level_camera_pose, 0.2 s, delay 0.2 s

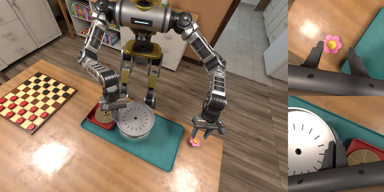R -84 579 274, 11 92 -37, -98 3 -20, 3. L 325 618 216, -2 93 -35, -100 0 6, 51. Base. Camera 724, 7 81 58, 100 -8 0
R479645319511592463402503480003 L581654304498593465400500506051 B500500500

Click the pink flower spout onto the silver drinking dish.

R479645319511592463402504480000 L583660303499593464400500503051
